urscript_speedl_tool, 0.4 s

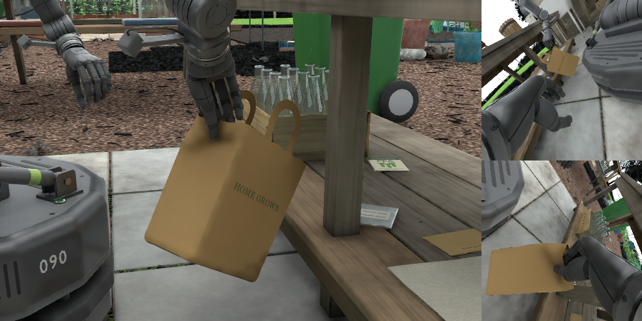R -41 193 827, 24 97 5, -22 0 97, 0, tips 20 40 125, 16 54 126, 5 43 123, -12 47 122, -28 49 109. L -363 220 1256, 21 94 -26, -59 34 74, 44, tips 15 -17 124, 21 -76 125, 4 -76 125, -12 -77 122, -28 -78 109. Camera 550, 0 28 96, 100 1 0

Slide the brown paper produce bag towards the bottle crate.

speedl(in_tool([0.001, 0.140, -0.056, 0.03, -0.67, 0.05]), a=5) # right
rq_move(255) # right
set_thumb([0.001, -0.003, 0.001]) # right
set_index([0.000, 0.000, 0.000]) # right
set_middle([0.000, 0.000, 0.000]) # right
set_ring([0.000, 0.000, 0.000]) # right
set_little([0.000, 0.000, 0.000]) # right
speedl(in_tool([0.000, 0.000, 0.000, 0.00, 0.00, 0.00]), a=5) # left
rq_move(137) # left
set_thumb([0.000, 0.000, 0.000]) # left
set_index([0.000, 0.000, 0.000]) # left
set_middle([0.000, 0.000, 0.000]) # left
set_ring([0.000, 0.000, 0.000]) # left
set_little([0.000, 0.000, 0.000]) # left
